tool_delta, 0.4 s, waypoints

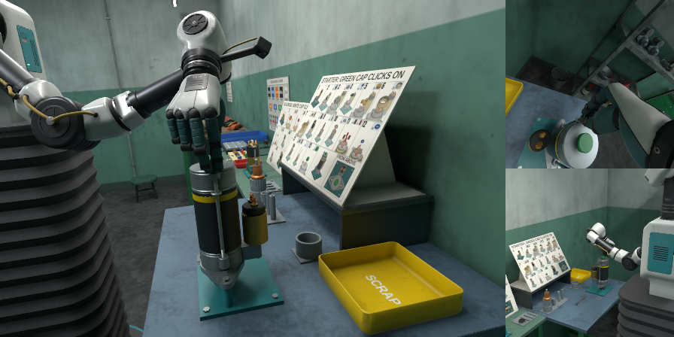R -68 109 466, 3 100 -2, -8 -1 -100, 2, tips 15 35 125, 23 51 126, 7 54 125, -9 40 64, -21 39 57. Base. Camera 361, -2 25 97, 100 7 0

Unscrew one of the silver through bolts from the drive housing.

R499500503500500465498t502516495i499495498m499494497r499500496l500501496 B500500500
